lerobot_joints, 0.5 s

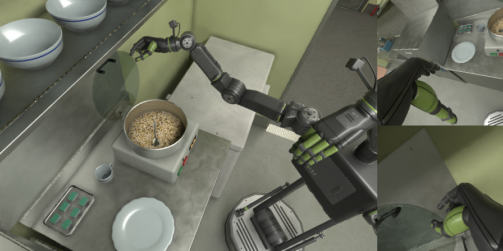R joints 80 53 0 48 38 -62 55, 605 -685 406, 89 29 -36, 32 -95 2, 14, tips 15 26 124, 15 67 125, 6 43 75, -10 40 66, -21 39 60. L joints 158 7 -85 73 117 -106 72, 293 -42 533, 0 0 -100, -100 0 0, 96, tips 15 12 123, 21 -106 124, 4 -106 125, -13 -107 122, -28 -104 102. Torso joints 442. Camera 733 126 1030, -26 -53 -80, -93 37 6
{"right_j1.pos": 79.5, "right_j2.pos": 53.1, "right_j3.pos": 0.2, "right_j4.pos": 48.1, "right_j5.pos": 38.1, "right_j6.pos": -61.6, "right_j7.pos": 54.8, "right_grip.pos": 14, "right_thumb_x.pos": 15.0, "right_thumb_y.pos": 26.3, "right_thumb_z.pos": 124.2, "right_index_x.pos": 15.1, "right_index_y.pos": 66.9, "right_index_z.pos": 125.2, "right_middle_x.pos": 6.4, "right_middle_y.pos": 43.2, "right_middle_z.pos": 74.7, "right_ring_x.pos": -10.0, "right_ring_y.pos": 40.1, "right_ring_z.pos": 66.3, "right_little_x.pos": -21.3, "right_little_y.pos": 39.3, "right_little_z.pos": 59.7, "left_j1.pos": 157.6, "left_j2.pos": 6.8, "left_j3.pos": -84.6, "left_j4.pos": 73.4, "left_j5.pos": 117.5, "left_j6.pos": -106.2, "left_j7.pos": 72.2, "left_grip.pos": 100, "left_thumb_x.pos": 15.0, "left_thumb_y.pos": 12.0, "left_thumb_z.pos": 123.1, "left_index_x.pos": 21.1, "left_index_y.pos": -105.6, "left_index_z.pos": 124.2, "left_middle_x.pos": 4.0, "left_middle_y.pos": -106.2, "left_middle_z.pos": 125.3, "left_ring_x.pos": -12.5, "left_ring_y.pos": -106.9, "left_ring_z.pos": 121.5, "left_little_x.pos": -28.1, "left_little_y.pos": -104.4, "left_little_z.pos": 102.2, "t1.pos": 442.2}

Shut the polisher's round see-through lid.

{"right_j1.pos": 75.1, "right_j2.pos": 52.0, "right_j3.pos": 0.9, "right_j4.pos": 51.9, "right_j5.pos": 39.4, "right_j6.pos": -59.3, "right_j7.pos": 55.5, "right_grip.pos": 15, "right_thumb_x.pos": 15.0, "right_thumb_y.pos": 25.8, "right_thumb_z.pos": 124.7, "right_index_x.pos": 15.1, "right_index_y.pos": 66.6, "right_index_z.pos": 125.6, "right_middle_x.pos": 6.3, "right_middle_y.pos": 43.2, "right_middle_z.pos": 74.7, "right_ring_x.pos": -10.0, "right_ring_y.pos": 40.1, "right_ring_z.pos": 66.8, "right_little_x.pos": -21.0, "right_little_y.pos": 39.3, "right_little_z.pos": 59.9, "left_j1.pos": 157.6, "left_j2.pos": 6.7, "left_j3.pos": -84.6, "left_j4.pos": 73.4, "left_j5.pos": 117.5, "left_j6.pos": -106.2, "left_j7.pos": 72.3, "left_grip.pos": 100, "left_thumb_x.pos": 15.0, "left_thumb_y.pos": 12.0, "left_thumb_z.pos": 123.1, "left_index_x.pos": 21.1, "left_index_y.pos": -105.6, "left_index_z.pos": 124.2, "left_middle_x.pos": 4.0, "left_middle_y.pos": -106.2, "left_middle_z.pos": 125.3, "left_ring_x.pos": -12.5, "left_ring_y.pos": -106.9, "left_ring_z.pos": 121.5, "left_little_x.pos": -28.1, "left_little_y.pos": -104.4, "left_little_z.pos": 102.2, "t1.pos": 442.1}
